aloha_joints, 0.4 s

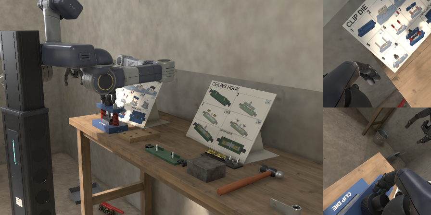R joints 13 93 -87 88 103 -58 -19, 412 111 148, 2 0 -100, -2 100 0, 48, tips 15 15 125, 24 78 126, 6 78 125, -10 40 66, -22 39 60. L joints 85 79 -58 86 93 -87 -26, 448 448 203, 0 0 -100, -91 42 0, 70, tips 15 -4 125, 24 -89 126, 7 -89 126, -10 -40 66, -22 -39 59. Torso joints 523. Base. Camera -814 -1274 526, 75 63 -22, 64 -77 0
[1.476, 1.382, -1.020, 1.504, 1.621, -1.517, -0.456, 0.73, 0.015, -0.004, 0.125, 0.024, -0.089, 0.126, 0.007, -0.089, 0.126, -0.010, -0.040, 0.066, -0.022, -0.039, 0.059, 0.229, 1.630, -1.514, 1.541, 1.806, -1.009, -0.327, 0.50, 0.015, 0.015, 0.125, 0.024, 0.078, 0.126, 0.006, 0.078, 0.125, -0.010, 0.040, 0.066, -0.022, 0.039, 0.060, 0.523, 0.000, 0.000, 0.000]

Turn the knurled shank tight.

[1.477, 1.383, -1.019, 1.504, 1.622, -1.519, -0.456, 0.74, 0.015, -0.004, 0.125, 0.024, -0.090, 0.125, 0.007, -0.089, 0.126, -0.010, -0.040, 0.066, -0.021, -0.040, 0.059, 0.007, 1.532, -1.380, 1.110, 2.062, -1.511, -1.261, 0.50, 0.016, 0.015, 0.125, 0.023, 0.078, 0.126, 0.006, 0.078, 0.125, -0.010, 0.040, 0.066, -0.022, 0.039, 0.060, 0.522, 0.000, 0.000, 0.000]
